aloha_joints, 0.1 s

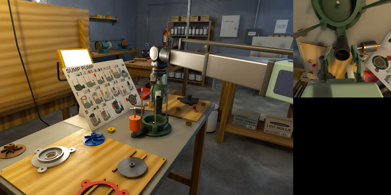R joints 23 92 177 155 0 -93 -128, 779 -305 92, -1 0 -100, 96 27 -1, 52. Torso joints 666. Base. Camera 372 487 406, 49 -81 -32, -86 -52 2
[0.395, 1.613, 0.177, 0.155, -0.003, -1.618, -2.242, 0.54, 0.666, 0.000, 0.000, 0.000]

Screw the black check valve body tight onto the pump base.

[0.396, 1.613, 0.177, 0.155, -0.003, -1.617, -2.250, 0.54, 0.666, 0.000, 0.000, 0.000]
